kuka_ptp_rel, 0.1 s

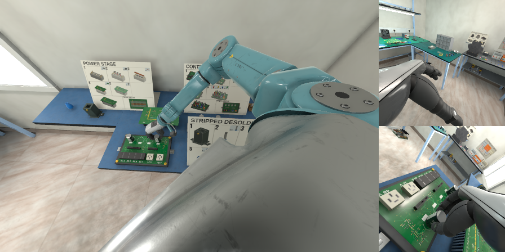R joints 83 37 -130 93 29 -14 58, 451 -150 845, 0 0 -100, 65 76 0, 22, tips 14 27 124, 21 65 125, 4 64 126. L joints 133 37 -134 141 66 -106 -148, 420 297 1185, 76 11 -64, 15 -99 0, 96, tips 15 12 123, 21 -106 124, 4 -106 125. Torso joints 404. Base. Head -44 56. Camera 90 -49 1448, 40 -38 -83, -69 -72 0

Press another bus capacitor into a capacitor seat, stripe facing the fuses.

R: GRIP(8.3)
R: SET_thumb({thumb_x -0.3, thumb_y -7.5, thumb_z 2.0})
R: SET_index({index_x 0.4, index_y 4.4, index_z 1.4})
R: SET_middle({middle_x -0.2, middle_y 1.8, middle_z 0.7})
